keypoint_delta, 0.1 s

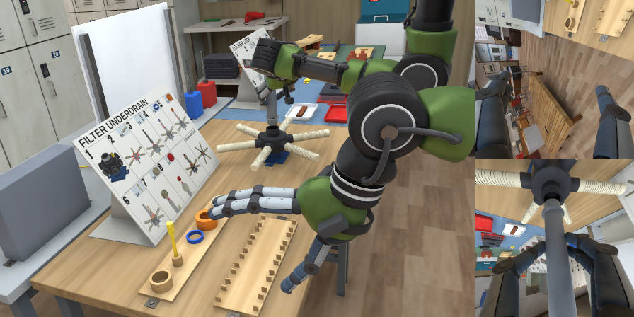R 64 389 1140, -24 71 66, -94 0 -34, 24, tips 0 -19 144, 12 22 146, -12 20 146. L -8 344 418, -81 56 17, 55 83 -12, 126, tips 0 75 145, 12 -74 147, -12 -74 147. Base. Camera 590, -4 45 89, 100 10 0

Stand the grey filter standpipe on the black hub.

R500500501487501493515501503t500521491i500479492m500482493 L500500500i500500500m500500500 B500500500
